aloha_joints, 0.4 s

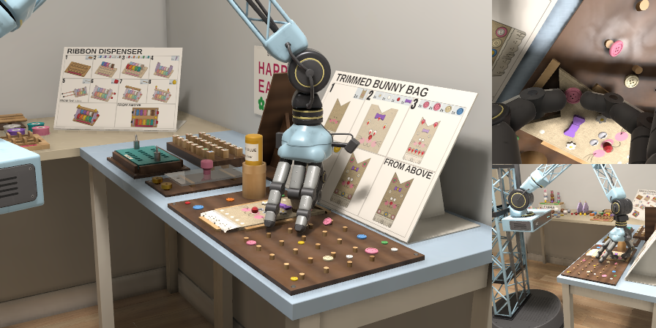R joints -10 47 -33 104 37 39 113, 696 -170 12, 0 -1 -100, -92 -39 1, 15, tips 0 -21 158, 30 115 165, 0 17 160, -30 116 163. Torso joints 477. Base. Camera -202 -1001 426, 64 72 -26, 75 -66 0
[-0.166, 0.822, -0.567, 1.822, 0.644, 0.688, 1.970, 0.10, 0.000, -0.021, 0.158, 0.030, 0.115, 0.165, 0.000, 0.017, 0.160, -0.030, 0.116, 0.163, 0.477, 0.000, 0.000, 0.000]

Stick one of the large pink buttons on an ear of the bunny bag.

[-0.169, 0.816, -0.571, 1.822, 0.640, 0.693, 1.973, 0.12, 0.000, -0.022, 0.158, 0.030, 0.117, 0.165, 0.000, 0.018, 0.160, -0.030, 0.116, 0.163, 0.477, 0.000, 0.000, 0.000]
